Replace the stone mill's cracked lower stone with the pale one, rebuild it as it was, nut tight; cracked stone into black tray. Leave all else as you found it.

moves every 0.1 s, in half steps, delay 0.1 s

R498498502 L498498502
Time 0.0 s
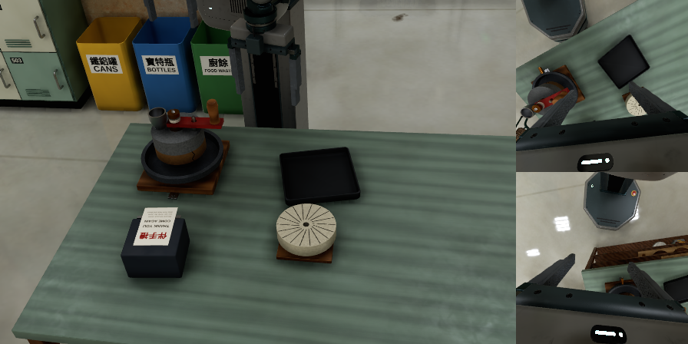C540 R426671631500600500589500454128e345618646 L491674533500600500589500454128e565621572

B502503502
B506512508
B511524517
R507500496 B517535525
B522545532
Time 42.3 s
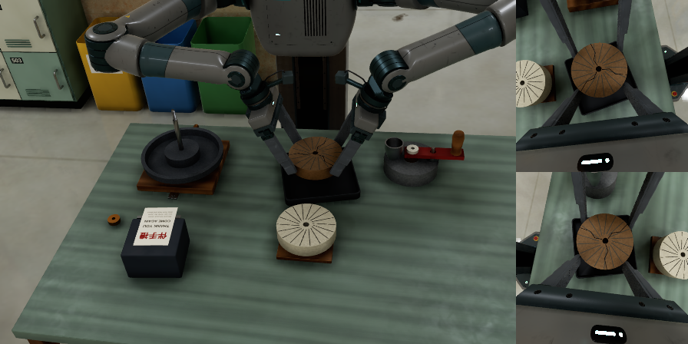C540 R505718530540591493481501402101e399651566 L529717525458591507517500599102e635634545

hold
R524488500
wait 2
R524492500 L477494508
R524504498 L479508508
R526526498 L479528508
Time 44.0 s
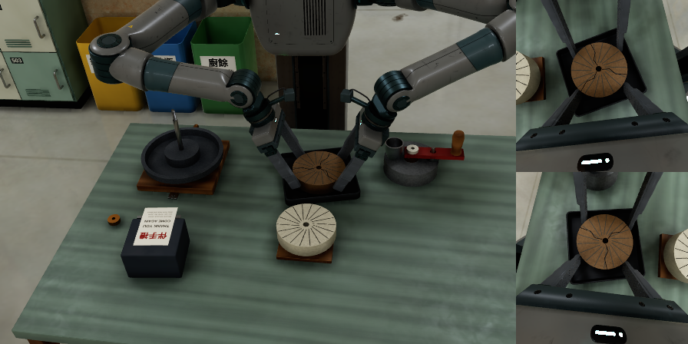C540 R506729529543590492482500402101e399658566 L530729525457590508517500599101e636641545

hold
R504496502498500496505 L496498506500502502510
R500496504 L502498504500502502506
R496492504 L504492502
R488484503 L510482499
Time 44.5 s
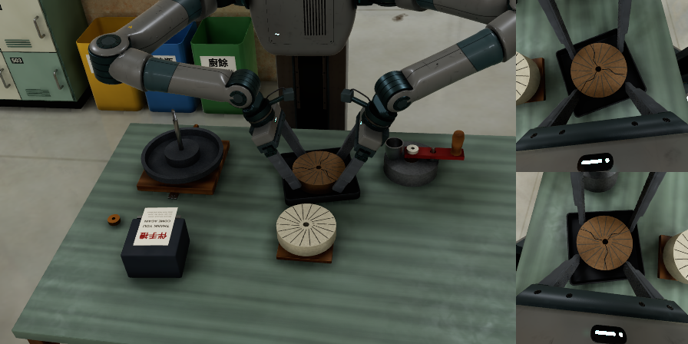C540 R507729529544589492482500402106e398659566 L530729525456589508518500598111e636641545

R490458503 L508456499e511478511
R492432499 L506430498
R491410485 L501410486
R489404465 L495406465
R481428432 L485428431
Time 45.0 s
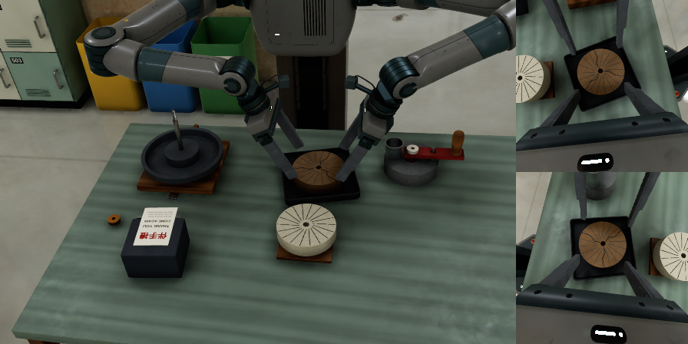C540 R505718528545589492482500402106e396654568 L532718524456589508518500598107e639637547

R478460400e526486482 L478458400e450494468
R472490377 L472488377e435508457
R470504367 L470504369e424518450
R470508367 L468510367e418526449
R470510369 L470512369e414530451
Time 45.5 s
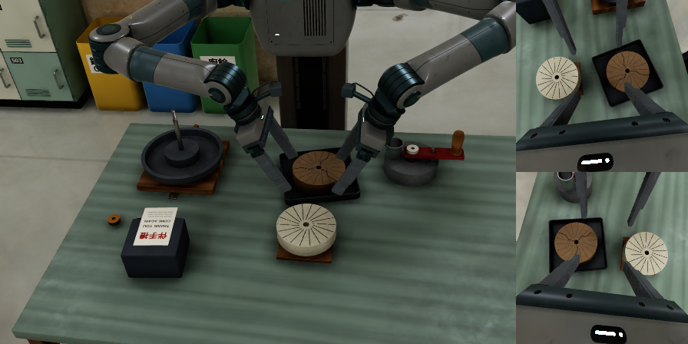C540 R500712506545589493482501402106e401651564 L527712502456589509518499598107e629636541

R472512373498500502500 L472512371e407532452
R472512379 L474510378e407534456
R478510400 L478510400e415528463
R484506426 L484508428
R489504459 L489504459
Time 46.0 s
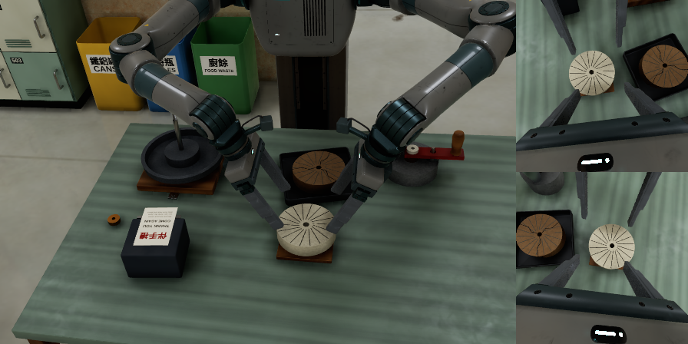C540 R495714481545589493483501402106e414654557 L522714477456589509518499598107e612641532

hold
hold
hold
hold
hold
hold
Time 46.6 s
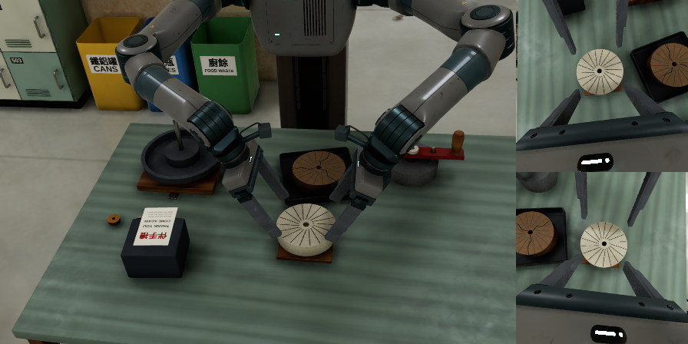C540 R494715478544589492482500402106e418655556 L521715473456589508518500598107e607643531

R496498504
L498496504
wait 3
R500498502 L500498502
hold
R496508504500500500488 L504508502500500500487
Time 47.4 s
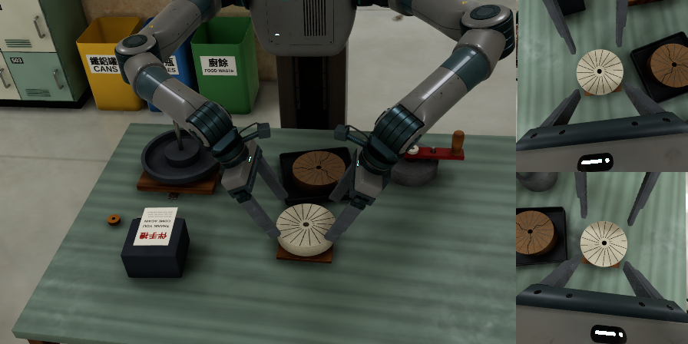C540 R493715478544589492482500402106e418655556 L520714473456589508518500598107e607642531

R490528505 L510528501
R485546507 L514546501
R490554505 L510554501
R502546502 L498546502
R516530499 L484530505
